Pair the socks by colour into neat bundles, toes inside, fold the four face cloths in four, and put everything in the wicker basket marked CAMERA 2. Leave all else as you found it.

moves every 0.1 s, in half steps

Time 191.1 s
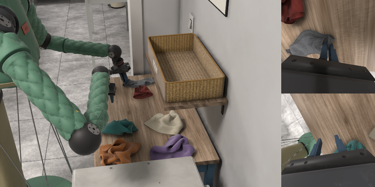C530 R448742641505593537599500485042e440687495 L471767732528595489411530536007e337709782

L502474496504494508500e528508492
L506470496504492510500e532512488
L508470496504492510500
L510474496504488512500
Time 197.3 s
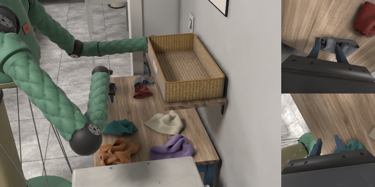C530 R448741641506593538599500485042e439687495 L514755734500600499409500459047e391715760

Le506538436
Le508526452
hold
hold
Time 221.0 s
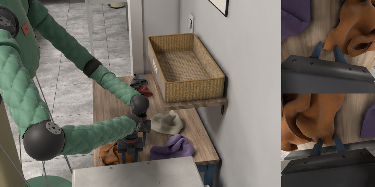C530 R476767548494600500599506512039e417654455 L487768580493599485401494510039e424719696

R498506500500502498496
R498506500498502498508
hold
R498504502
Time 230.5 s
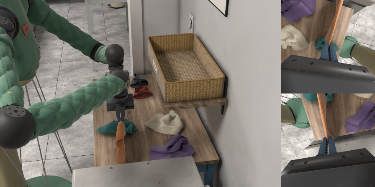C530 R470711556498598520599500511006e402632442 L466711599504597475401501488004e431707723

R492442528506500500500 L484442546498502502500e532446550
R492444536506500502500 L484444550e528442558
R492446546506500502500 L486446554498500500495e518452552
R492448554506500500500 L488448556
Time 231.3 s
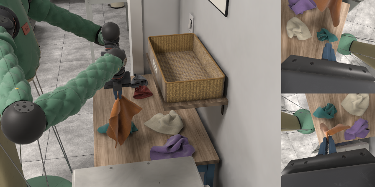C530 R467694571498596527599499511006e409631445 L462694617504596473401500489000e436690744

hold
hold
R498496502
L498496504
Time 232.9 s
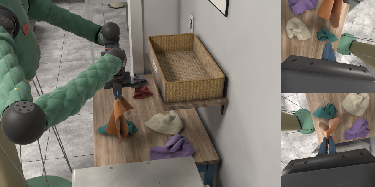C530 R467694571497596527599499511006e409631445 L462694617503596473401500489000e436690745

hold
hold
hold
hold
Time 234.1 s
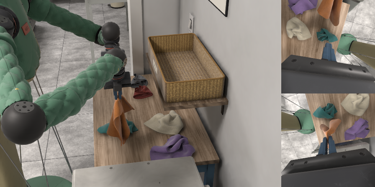C530 R467694571497596527599499511006e409631445 L462694617503596473401500489000e436690745

hold
hold
hold
hold
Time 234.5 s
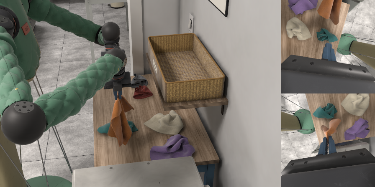C530 R467694571497596527599499511006e409631445 L462694617503596473401500489000e436690745

hold
hold
hold
hold
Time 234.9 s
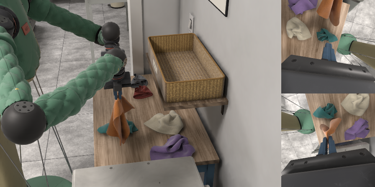C530 R467694571497596527599499511006e409631445 L462694617503596473401500489000e436690745

hold
hold
hold
hold
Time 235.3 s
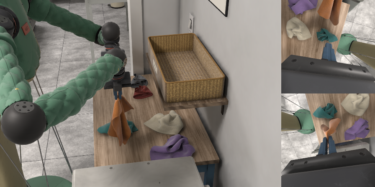C530 R467694571497596527599499511006e409631445 L462694617503596473401500489000e436690745

hold
hold
hold
hold
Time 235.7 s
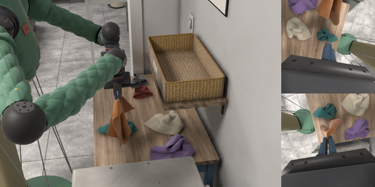C530 R467694571497596527599499511006e409631445 L462694617503596473401500489000e436690745

hold
hold
hold
hold
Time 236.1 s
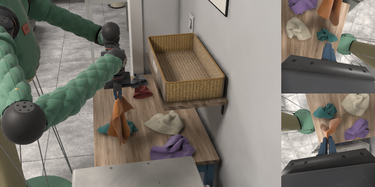C530 R467694571497596527599499511006e409631445 L462694617503596473401500489000e436690745

hold
hold
hold
hold
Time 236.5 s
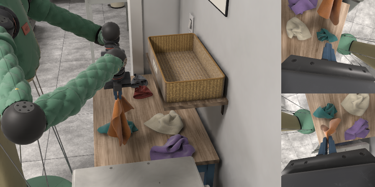C530 R467694571497596527599499511006e409631445 L462694617503596473401500489000e436690745

hold
hold
hold
hold
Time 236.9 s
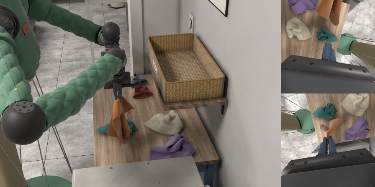C530 R467694571497596527599499511006e409631445 L462694617503596473401500489000e436690745

hold
hold
hold
hold
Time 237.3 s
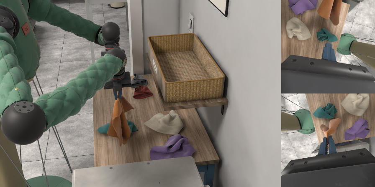C530 R467694571497596527599499511006e409631445 L462694617503596473401500489000e436690745

hold
hold
hold
hold
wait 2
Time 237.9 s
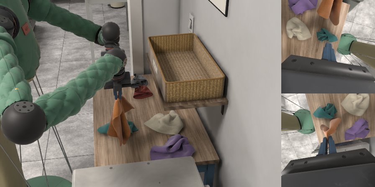C530 R467694571497596527599499511006e409631445 L462694617503596473401500489000e436690745

hold
hold
hold
hold
R496492506500498500500 L494496516498500500510
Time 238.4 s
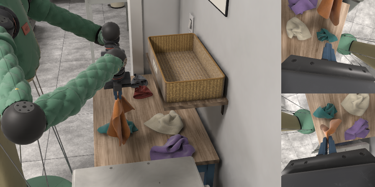C530 R467694571497596527599499511006e409631445 L462694617503596473401500489000e436690745

R496484510500496500500 L492494532496500498515
R496476516500494500500 L490490550494500498500
R496472520500492500500 L488488560494500500511
R496472524500490500500 L488490566494500500500
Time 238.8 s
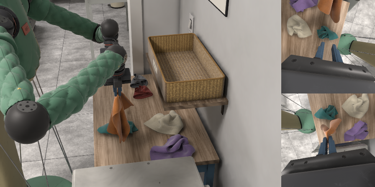C530 R467690573496596527599500515006e412631446 L461692626504595469401500489026e429689755

R494474526500490500500 L488494564492500500510
R494478528500490500500 L488496564492500500500
R494482530500490500500 L488494562492500500506
R494488534500488500500 L488496560492500498500
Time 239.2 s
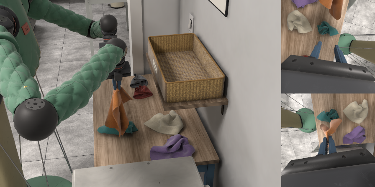C530 R466686579494596527597500522006e417632449 L459691639504593464401500489042e419687769

R494492538500486500500 L488500562492500498500
R494494544500484500500 L486502560492500500500
R492494548500484500500 L488504558492500500505
R490494554500484500500 L486504558490500498500
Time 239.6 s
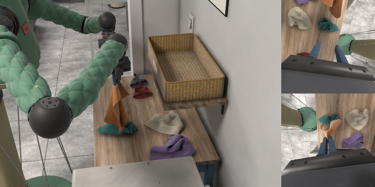C530 R466685587491596526594500533006e426635455 L457692651505591459401500489047e405684782

R490494560500484500500e562516548 L486508560490500498500
R488494564500484500500e564514552 L486510558490500498500
R488496566500484500500e566518560 L486512556490500500505
R488496570500482500500e568520564 L486514556490500500500
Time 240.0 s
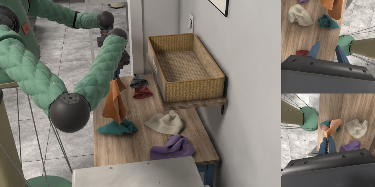C530 R464684601488596525590500544006e439638465 L454695664506587452401500489052e389679795

R488496572500482500500 L486516556490500500503
R488496572500484500500 L486516554490500498500
R486496574500484500500 L486518554490500498500
R486496570500484500500 L488518550490500498500
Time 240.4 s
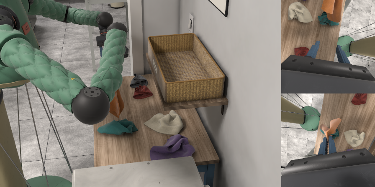C530 R461684616485596523584500555006e452642480 L451699675506584445401500489055e373672805

R486498568502484500500 L490518550490500498505
R488498566502484500500 L490518548492500498500
R488496564500484500500 L490520544492500500500
R488498562500484500500e544508570 L492522542490500500500
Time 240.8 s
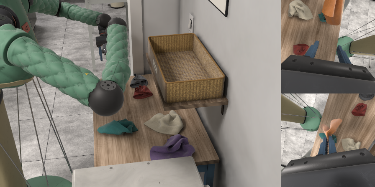C530 R459684631482596521577500564006e462645495 L449703686507580440401500489060e360663811

R488502560500486500500e540506570 L494526544490500498500
R488506558502488498500e534508568 L494530542490500498500
R486510558502490498500 L492532540490500500500
R486512558500490500500 L492536538492500500500
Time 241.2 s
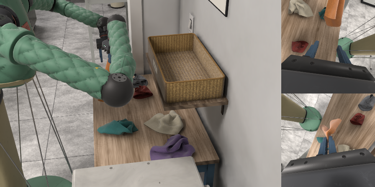C530 R457686645481596519570500571006e470646509 L449710696507575434401500489060e351656815

R488514556500490500500 L494538536492500498500
R490514546502490500500 L496534528492500498500
R492508530502492500500 L496522520
R494502514 L496510508498500500500
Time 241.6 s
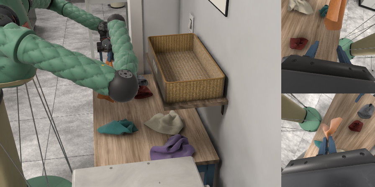C530 R455689655479596518565500576006e474649519 L448717702507571430401500489060e346653817

hold
hold
hold
hold
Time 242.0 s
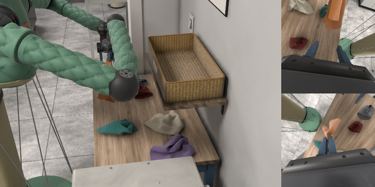C530 R455689655479596518565500576006e474650520 L448718703508571430401500489060e346653817

hold
L498498498
hold
hold
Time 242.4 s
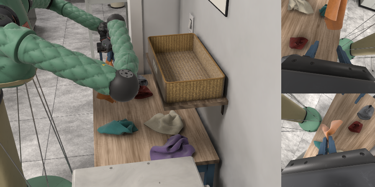C530 R455689656479596518565500576006e474650520 L448718703508571430401500489060e346653817

hold
hold
hold
hold
